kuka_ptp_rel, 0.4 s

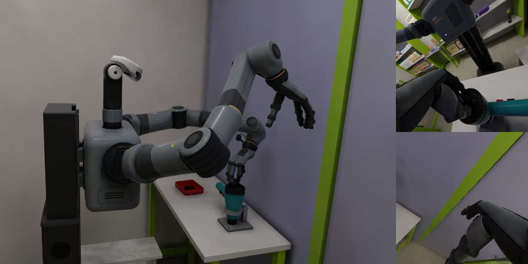R joints 90 85 -42 106 92 -98 44, 540 -277 524, 0 0 -100, 100 0 0, 96, tips 17 -13 122, 29 106 123, 6 107 125, -18 107 121. L joints 88 44 -75 72 132 -99 -101, 560 90 207, 1 0 -100, 87 50 0, 28, tips 18 -24 124, 25 -68 125, 6 -69 124, -14 -43 57. Torso joints 615. Base. Camera -50 -1192 717, 31 92 -22, 95 -31 6

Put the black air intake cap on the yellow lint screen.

R: PTP_REL {A1 0.10, A2 0.04, A3 0.07, A4 0.01, A5 0.07, A6 -0.11, A7 0.01}
L: PTP_REL {A1 -0.75, A2 10.01, A3 -1.51, A4 11.21, A5 2.36, A6 17.52, A7 21.43}
L: GRIP(42.1)
L: SET_thumb({thumb_x -0.8, thumb_y 4.7, thumb_z 0.1})
L: SET_index({index_x 1.2, index_y -8.2, index_z 0.1})
L: SET_middle({middle_x 0.0, middle_y -6.5, middle_z 0.2})
L: SET_ring({ring_x -0.1, ring_y 2.0, ring_z 6.1})
